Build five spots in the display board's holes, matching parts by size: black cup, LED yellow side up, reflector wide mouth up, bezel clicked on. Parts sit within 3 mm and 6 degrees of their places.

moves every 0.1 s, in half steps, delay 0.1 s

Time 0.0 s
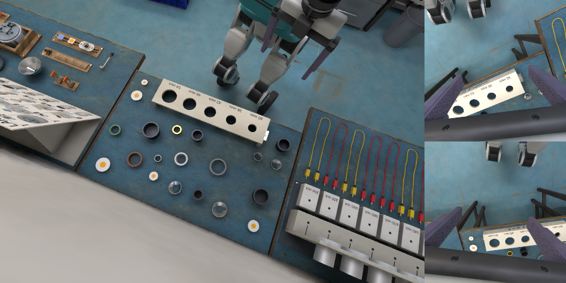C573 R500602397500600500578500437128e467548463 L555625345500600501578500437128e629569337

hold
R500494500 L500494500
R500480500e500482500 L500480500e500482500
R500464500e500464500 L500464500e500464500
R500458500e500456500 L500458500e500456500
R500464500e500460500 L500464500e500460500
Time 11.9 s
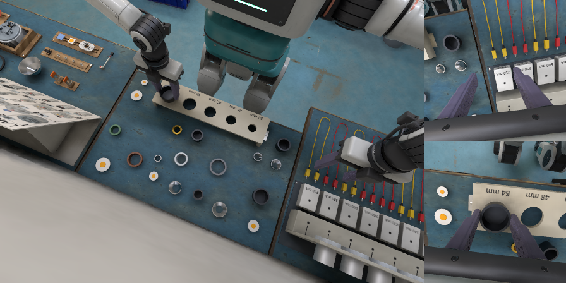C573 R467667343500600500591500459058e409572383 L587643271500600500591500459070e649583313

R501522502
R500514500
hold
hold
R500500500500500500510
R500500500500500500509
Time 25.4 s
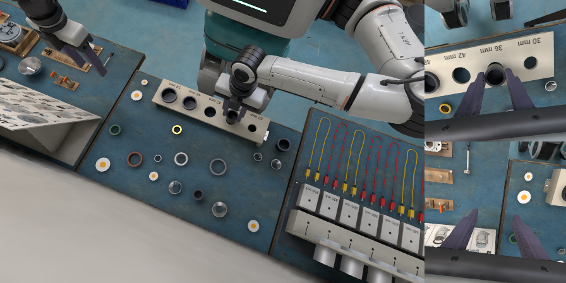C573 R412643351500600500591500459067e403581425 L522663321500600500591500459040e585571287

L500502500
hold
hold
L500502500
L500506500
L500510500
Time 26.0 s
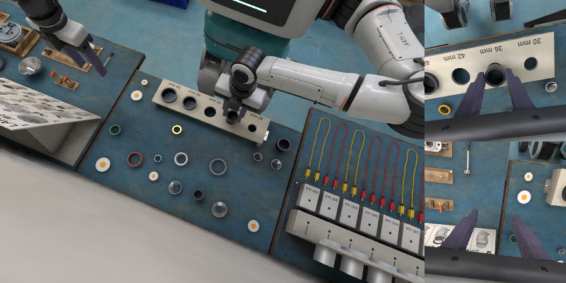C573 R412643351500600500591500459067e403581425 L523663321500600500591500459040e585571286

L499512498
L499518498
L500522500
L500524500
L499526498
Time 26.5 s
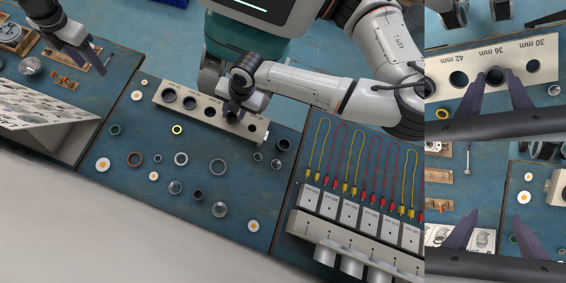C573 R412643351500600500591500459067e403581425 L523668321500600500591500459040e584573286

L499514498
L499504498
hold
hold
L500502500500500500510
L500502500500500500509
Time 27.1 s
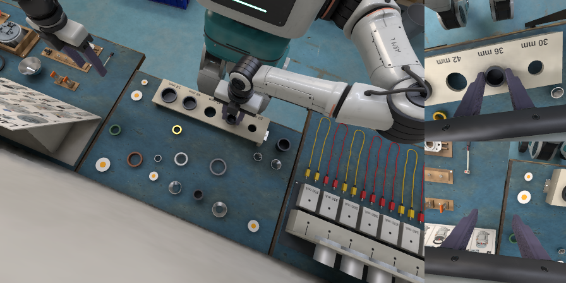C573 R412643351500600500591500459067e403581425 L523670321500600500591500459040e583575285

hold
hold
hold
L500500500
hold
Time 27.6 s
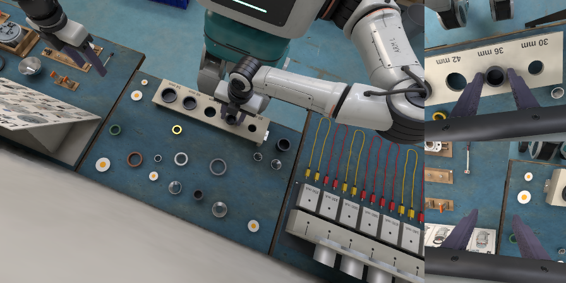C573 R412643351500600500591500459067e403581425 L523671321500600500591500459049e583576285

hold
L498480496
L494462487
L483464464
L473476440
L465486422e500498500
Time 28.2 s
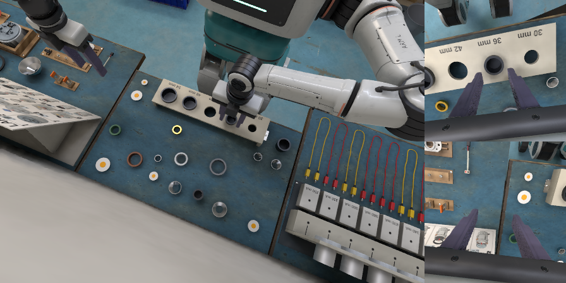C573 R412643351500600500591500459067e403581425 L520664315500600500591500459049e585573286

L461492410e491502500
L460498406
L458502407
L458506407
L458508407
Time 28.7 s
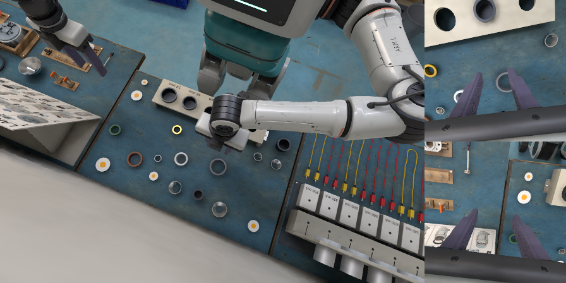C573 R412643351500600500591500459067e403581425 L509663290500600501591500459049e582575285

L458510407
L458512407
L459514409
L462516416
L468518433
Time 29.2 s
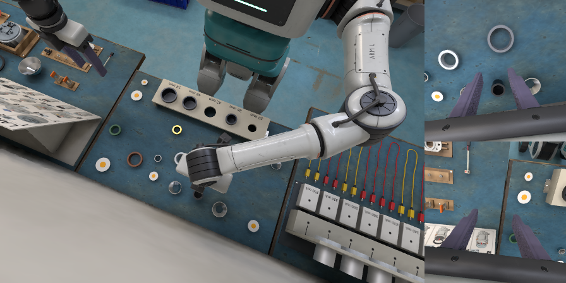C573 R412643351500600500591500459067e403581425 L498666265500600501591500459049e570583286

L477518453
L487512475
hold
hold
hold
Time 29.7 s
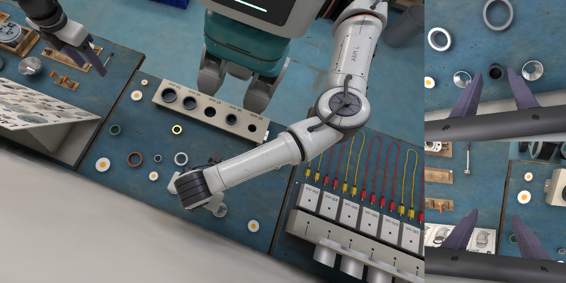C573 R412643351500600500591500459067e403581425 L494669257500600501591500459049e561588289

L499516498
L499532498
L500530500
L500518500
L500508500
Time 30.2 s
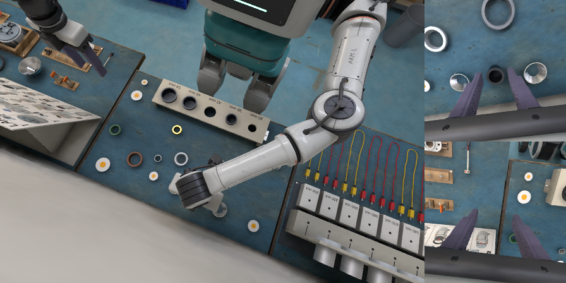C573 R412643351500600500591500459067e403581425 L494674257500600500591500459049e560591289

hold
hold
L500500500500500500480
hold
hold
hold
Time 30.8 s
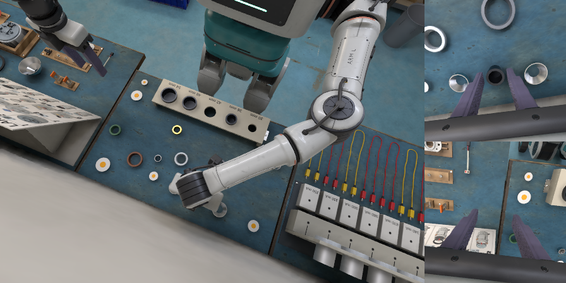C573 R412643351500600500591500459067e403581425 L494675257500600500591500459035e560591289

hold
hold
L500500500500500500494
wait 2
L508482507
L518464520e530466489
L536460541e554452484
L551468560e574456484
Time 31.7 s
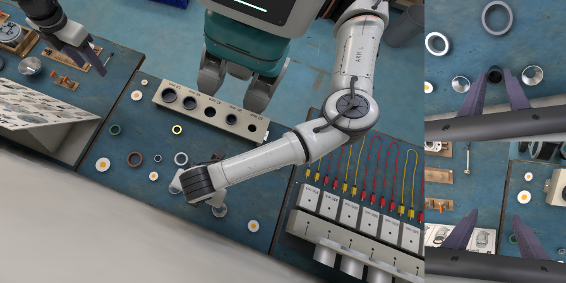C573 R412643351500600500591500459067e403581425 L497670260500600499591500459034e564588288

L560474574
L564478579
L566482578
L566484578
L566488578
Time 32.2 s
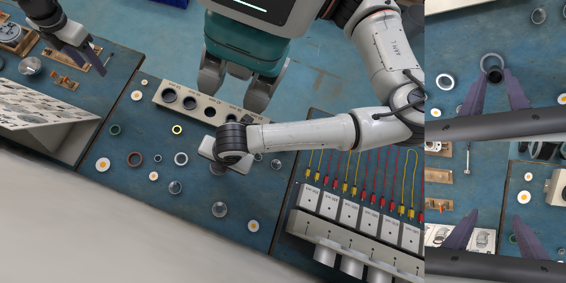C573 R412643351500600500591500459067e403581425 L514664280499600499591500459034e585578285

L567490580e558478507
L567492580e552480509
L565494580e552486509
L564498579e546492510
L561500571e544494509
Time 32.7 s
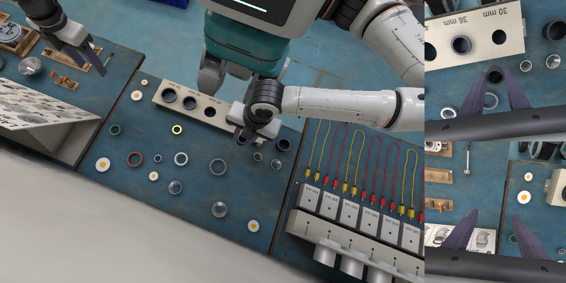C573 R412643351500600500591500459067e403581425 L531661302499600499591500459034e601573287

L548504557
L534508542
L519510522
L505508506
hold
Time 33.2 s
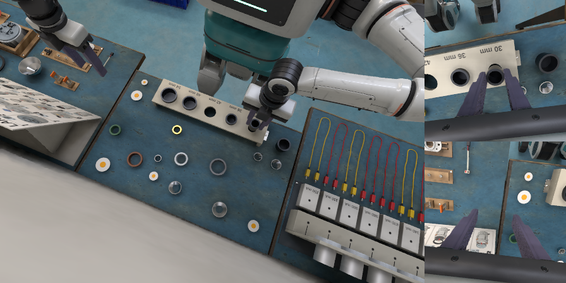C573 R412643351500600500591500459067e403581425 L541663313500600500591500459034e608572288

hold
hold
L500502500
L499506498
L500510500
L500512500
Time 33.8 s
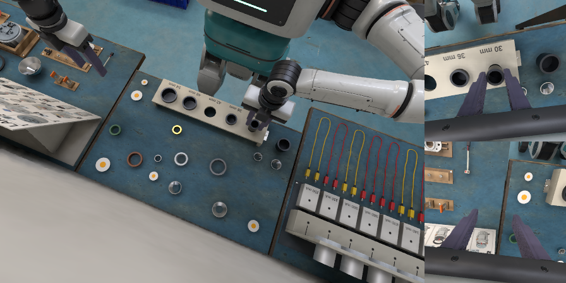C573 R412643351500600500591500459067e403581425 L541664313500600500591500459034e608573288

L500518500
L500522500
L500524500
L500522500
L500514500
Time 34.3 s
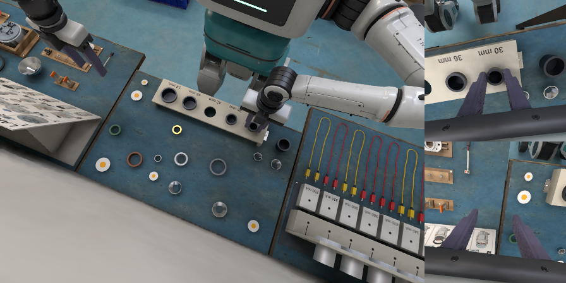C573 R412643351500600500591500459067e403581425 L541669313500600500591500459034e607576287

hold
hold
L500500500500500500510
L500500500500500500509
hold
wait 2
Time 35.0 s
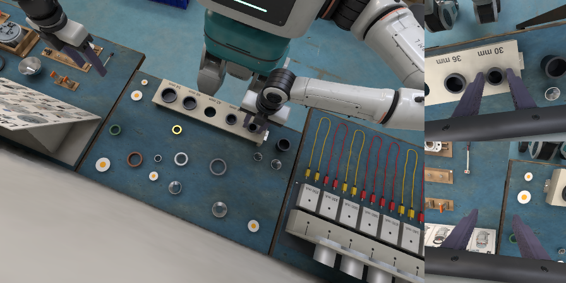C573 R412643351500600500591500459067e403581425 L541671313500600500591500459043e606577287

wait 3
L504482498
L509468496500500500503
L527470486
L548480476500500500515e568492524
L568492465e586500536
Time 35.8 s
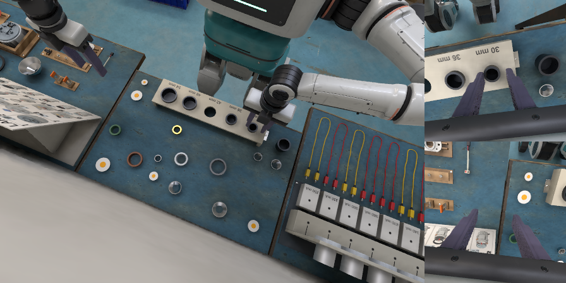C573 R412643351500600500591500459067e403581425 L544666312500600500591500459043e612575289

L579502460500500500505
L580510459
L575514462
L557518470
L537520481
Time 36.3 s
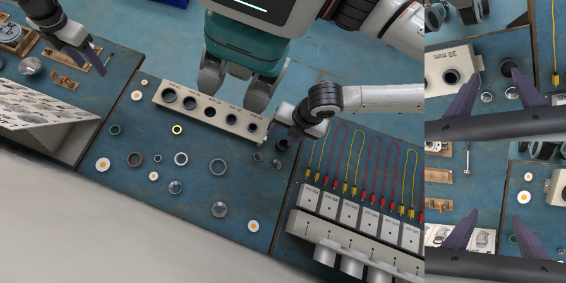C573 R412643351500600500591500459067e403581425 L564666302499600500591501459063e637580301

L519514489
hold
hold
hold
hold
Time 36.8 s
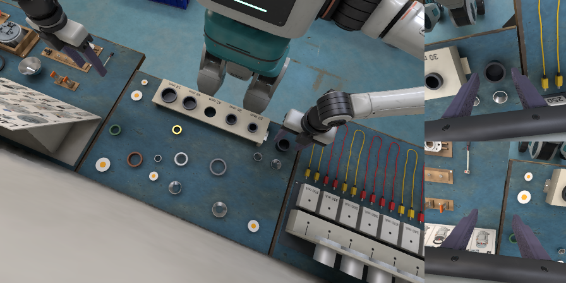C573 R412643351500600500591500459067e403581425 L569669299499600500591501459063e642583305

L498516501
L499530503
L501530502
L500518500
L500508500
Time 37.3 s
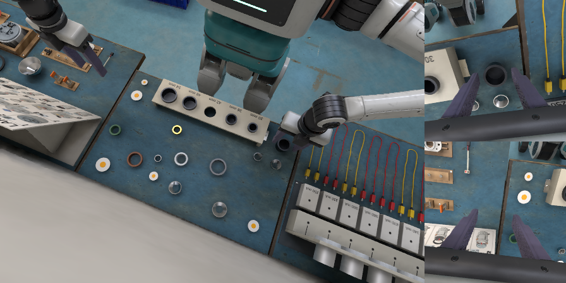C573 R412643351500600500591500459067e403581425 L569674299500600500591500459063e640584304

hold
hold
L500500500500500500478
hold
hold
hold
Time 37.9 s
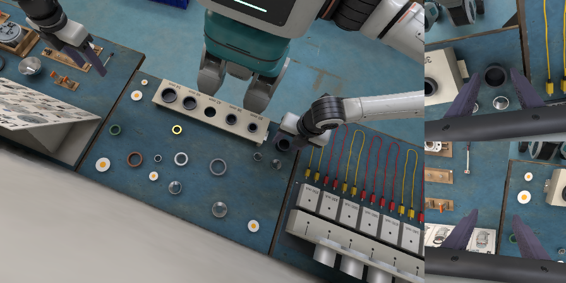C573 R412643351500600500591500459067e403581425 L569675299500600500591500459048e640584303

hold
hold
L498500501500500500494
hold
L500500500
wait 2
L498474501
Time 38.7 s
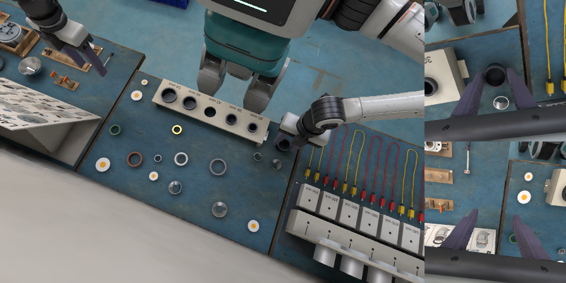C573 R412643351500600500591500459067e403581425 L569675299500600500591500459046e640584303

L491446504
L471432513
L447434524
L425446534
L411462540e397452448
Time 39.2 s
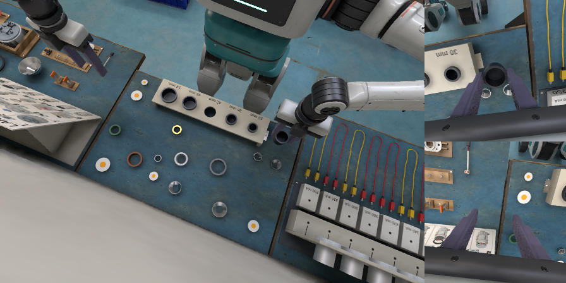C573 R412643351500600500591500459067e403581425 L560660303500600499591500459046e636579301

L403478544e386456451
L402486545e382468461
L402494545e379478471
L402500545e379486480
L400506545e379494489
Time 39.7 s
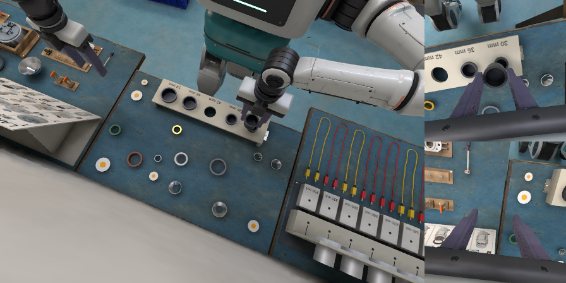C573 R412643351500600500591500459067e403581425 L534655315501600499591499459046e604568289

L399512544e381500499
L403516542
L408522539
L428526530
L452526520
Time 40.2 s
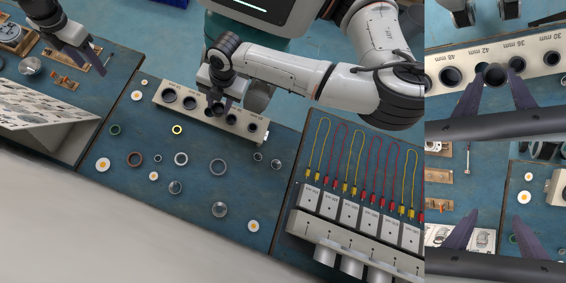C573 R412643351500600500591500459067e403581425 L509660326501600500591499459046e571569289

L477518508
L494510501
hold
hold
hold
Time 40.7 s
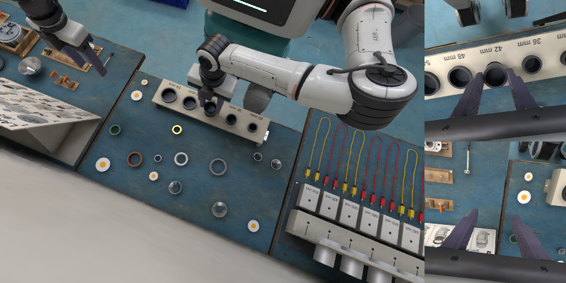C573 R412643351500600500591500459067e403581425 L504663328500600500591500459046e564572290

L500504500
L500508500
L500510500
L500510500
L500516500
L500522500
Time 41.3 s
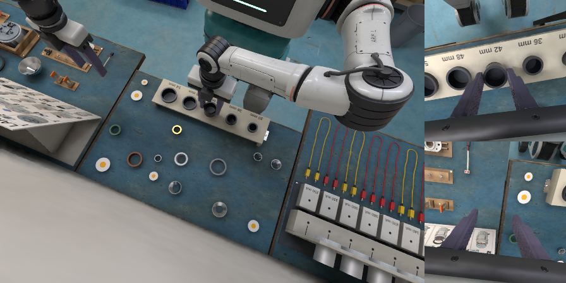C573 R412643351500600500591500459067e403581425 L504665328500600500591500459046e564573290

L500524500
L500522500
L500514500
hold
hold
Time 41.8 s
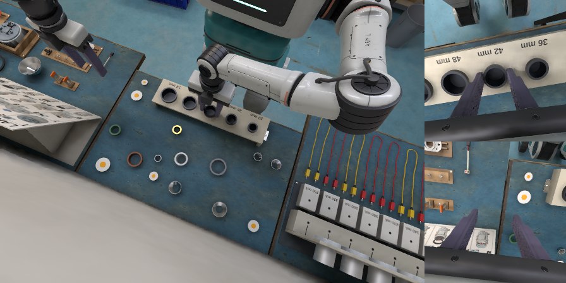C573 R412643351500600500591500459067e403581425 L504671328500600500591500459046e563576290

hold
L500500500500500500510
L500500500500500500509
hold
hold
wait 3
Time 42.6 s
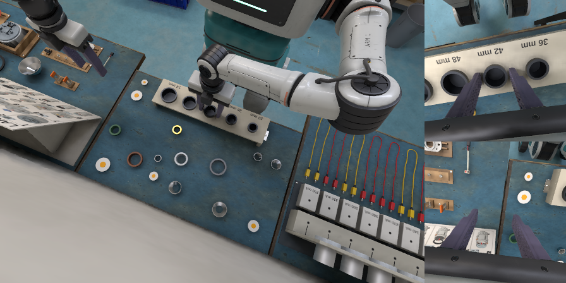C573 R412643351500600500591500459067e403581425 L504671328500600500591500459055e563576290

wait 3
L501480497
L504460489
L513460466e537474494
L523470439e554480489
L529480419
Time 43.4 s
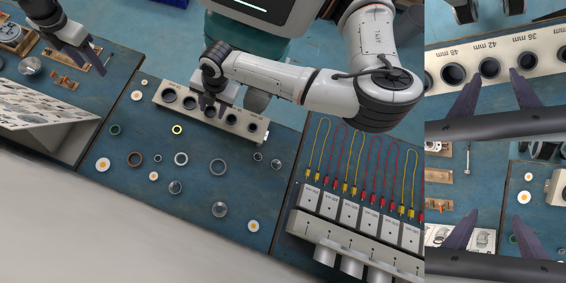C573 R412643351500600500591500459067e403581425 L506664323500600500591500459055e567572289

L533490408
L536498405
L535500403
L534504406
L534506406
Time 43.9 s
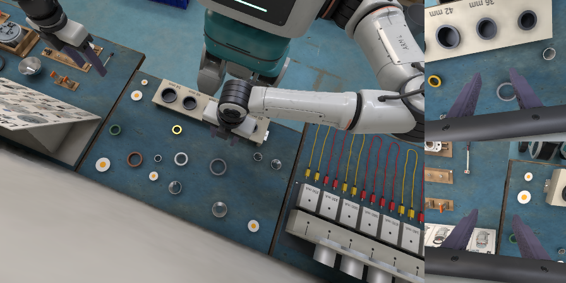C573 R412643351500600500591500459067e403581425 L514662300500600500591501459055e585573286

L534508406
L534510406499500498497
L534512406e524510500
L534512406e518506501
L533512404
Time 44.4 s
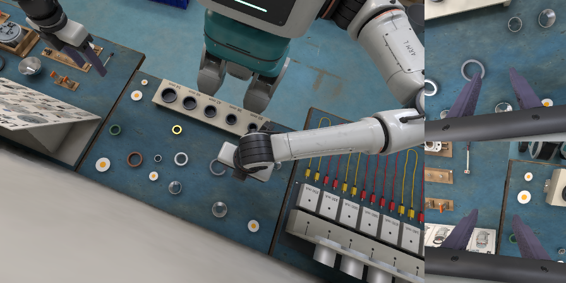C573 R412644351500600500591500459067e403581425 L525664272500600501591500459055e595577285

L534514406
L534516406
L534516406
L533518408
L531520413
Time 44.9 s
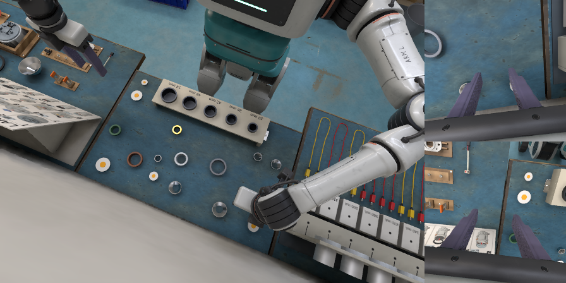C573 R412643351500600500591500459067e403581425 L534669246500600501591500459052e596583284

L522520433
L514518454
L506510475
hold
L499500498
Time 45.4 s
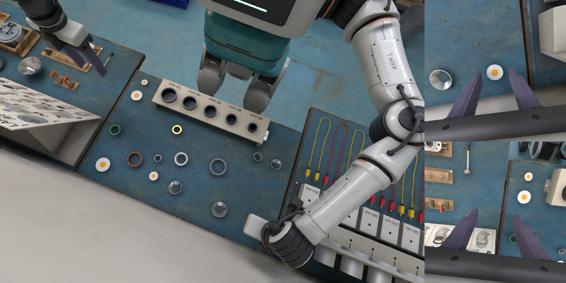C573 R412643351500600500591500459067e403581425 L539673232500600501591500459052e591588284

hold
L500504500
L498520501
L498536501
L497534499
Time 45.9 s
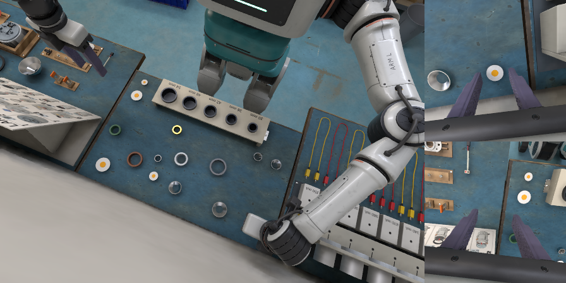C573 R412643351500600500591500459067e403581425 L539676232500600500591500459052e591589284

L498522501
L500510500
hold
hold
L500500500500500500478
hold
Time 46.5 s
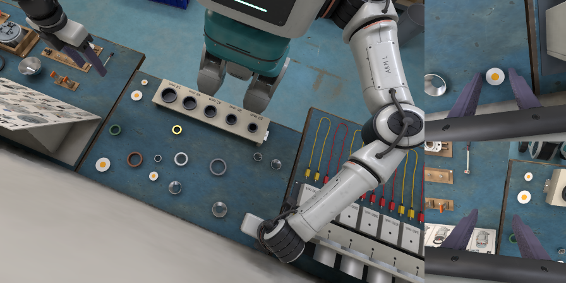C573 R412643351500600500591500459067e403581425 L539680232500600500591500459052e590592284

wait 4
L500500500500500500494
hold
hold
L498482505
L495466513
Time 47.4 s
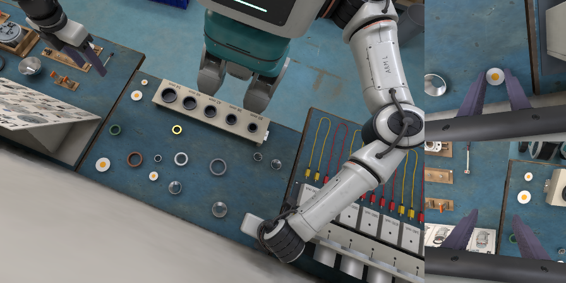C573 R412643351500600500591500459067e403581425 L539680232500600500591500459035e590592284

L486464537
L478472563
L471476581e524466504
L468480589
L468482594
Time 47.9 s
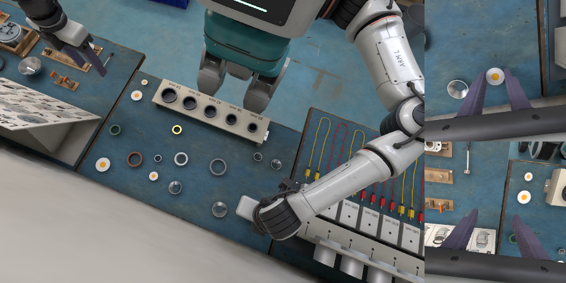C573 R412643351500600500591500459067e403581425 L534672245500600499591500459035e596585284

L466484594
L466484594
L466486594
L466486594
L466488594e472480502
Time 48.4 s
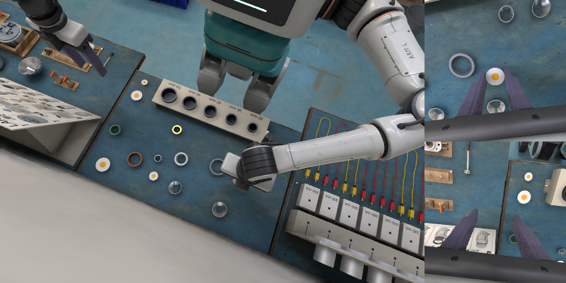C573 R412643351500600500591500459067e403581425 L525667271500600499591500459035e596579285

L466488594e466480502
L466490594e461486502
L465490593e460486503
L466492594e451486504
L466494594e446488507
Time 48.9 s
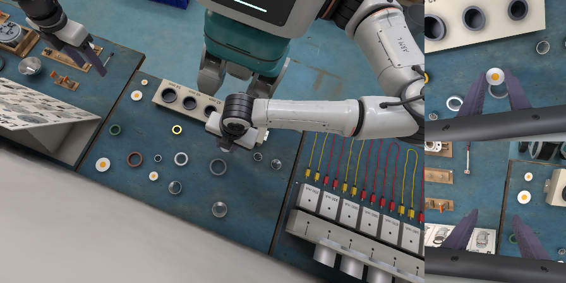C573 R412643351500600500591500459067e403581425 L516664296500600499591499459035e586574285

L465494593
L467498592
L469500587
L474506569
L482512548
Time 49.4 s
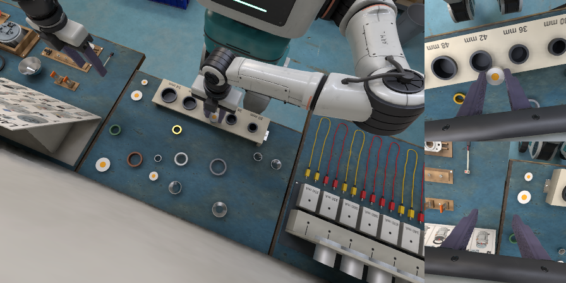C573 R412643351500600500591500459067e403581425 L506663321501600499591499459035e569572289

L492510526
L497506508
L500502500501500502500
hold
hold
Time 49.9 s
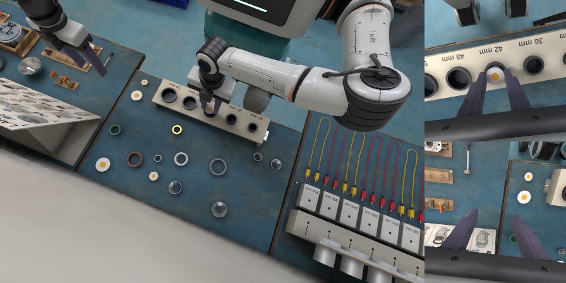C573 R412643351500600500591500459067e403581425 L504665328500600500591500459035e564573290

hold
L500504500
L500510500
L500514500
L500514500
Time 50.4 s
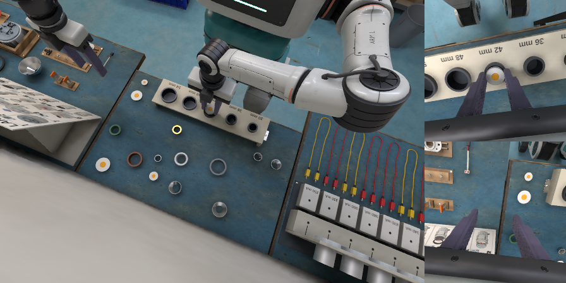C573 R412643351500600500591500459067e403581425 L504667328500600500591500459035e564574290

L500510500
hold
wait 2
L500500500500500500510
hold
hold
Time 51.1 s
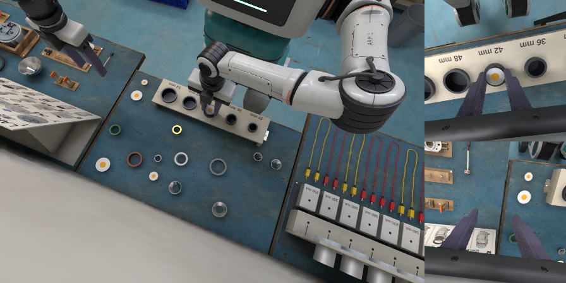C573 R412643351500600500591500459067e403581425 L504668328500600500591500459035e563575290

hold
hold
hold
hold
hold
R518506492 L514484492
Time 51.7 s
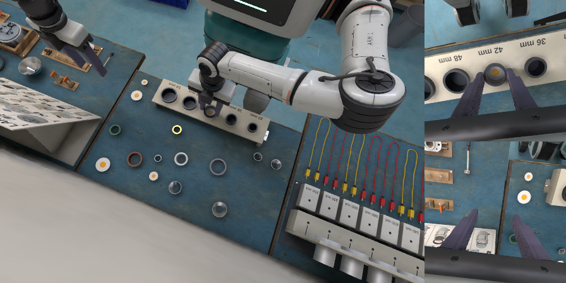C573 R412643351500600500591500459067e403581425 L504668328500600500591500459045e563575290

R537512481500500500497e499480474 L528470481
R556528473 L552466463
R565544473 L572470450e593476487
R567562478 L582472443
R562570487499500498494 L585474442
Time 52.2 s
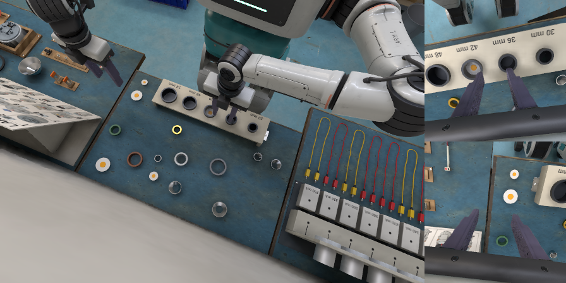C573 R425651345499600501591501459064e403577417 L517661319499600500591501459045e578570287

R548578500 L587476441
R534578511e495528489 L587476441
R519566518e496530500 L587476441e610500525
R507548516 L587478441e604502532
R501524508 L587478441
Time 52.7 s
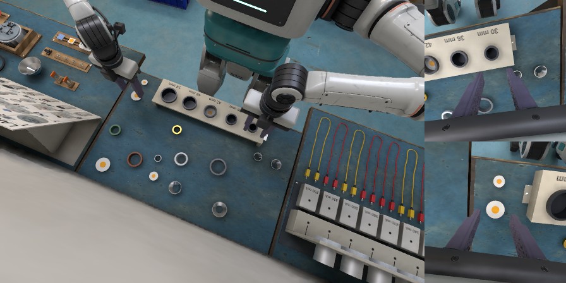C573 R435671347500600501591500459058e402581410 L541654303499600500591501459045e611570290

R499508503 L589480440
L588480438
L588480438
L588480438
L588480438498500496500
